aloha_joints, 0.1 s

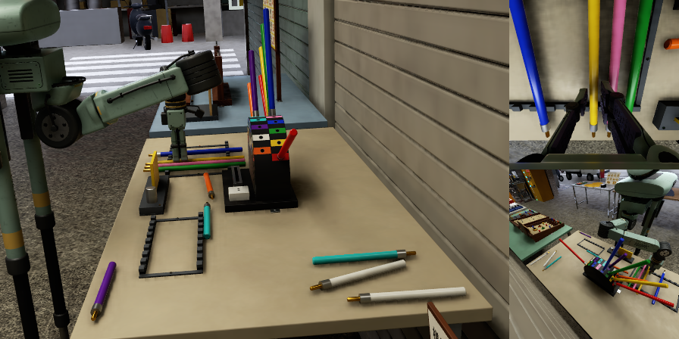R joints 10 108 -92 120 -76 80 110, 489 325 844, 1 0 -100, -1 -100 0, 22. Torso joints 618. Base. Camera 587 -1487 1351, 7 95 -30, 100 -9 -4
[0.166, 1.879, -1.602, 2.095, -1.320, 1.398, 1.912, 0.18, 0.618, 0.000, 0.000, 0.000]

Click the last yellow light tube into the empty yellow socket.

[0.160, 1.863, -1.634, 2.101, -1.352, 1.376, 1.921, 0.18, 0.619, 0.000, 0.000, 0.000]
